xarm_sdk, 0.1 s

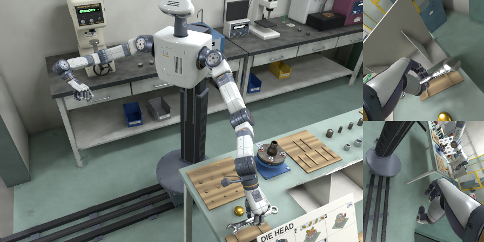R 440 -421 993, 24 9 -97, -36 93 0, 22, tips 16 21 107, 17 72 108, 7 44 74, -10 40 66, -22 39 60. L 612 667 912, 0 0 -100, -55 -84 0, 14, tips 15 -34 124, 24 -63 125, 7 -63 125, -10 -43 56, -22 -42 51. Base. Camera 1307 775 1906, -67 -41 -61, -52 85 -1
right.set_servo_cartesian([440.0, -420.8, 993.0, -179.8, 14.6, -158.9])
right.set_gripper_position(194)
right.move_thumb(16.2, 21.1, 106.5)
right.move_index(16.6, 72.3, 107.7)
right.move_middle(6.5, 43.7, 74.1)
right.move_ring(-9.9, 40.1, 66.1)
right.move_little(-21.7, 38.6, 59.6)
left.set_servo_cartesian([611.7, 666.6, 911.8, -179.8, 0.0, -33.4])
left.set_gripper_position(128)
left.move_thumb(15.1, -33.5, 124.1)
left.move_index(24.0, -62.8, 125.2)
left.move_middle(6.6, -63.2, 125.1)
left.move_ring(-10.0, -43.0, 55.9)
left.move_little(-21.7, -41.7, 50.6)
base.move(0.0, 0.0, 0.0)

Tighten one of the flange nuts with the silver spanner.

right.set_servo_cartesian([439.4, -420.7, 993.2, -179.7, 14.6, -158.9])
right.set_gripper_position(195)
right.move_thumb(16.2, 21.5, 107.0)
right.move_index(16.6, 72.9, 107.7)
right.move_middle(6.6, 43.8, 74.2)
right.move_ring(-10.0, 40.0, 66.0)
right.move_little(-21.4, 38.6, 59.5)
left.set_servo_cartesian([579.3, 670.3, 928.0, -180.3, -0.1, -33.9])
left.set_gripper_position(1)
left.move_thumb(17.5, -54.4, 116.0)
left.move_index(22.0, -52.7, 121.3)
left.move_middle(5.5, -53.0, 120.3)
left.move_ring(-10.0, -43.3, 55.7)
left.move_little(-21.2, -41.3, 51.4)
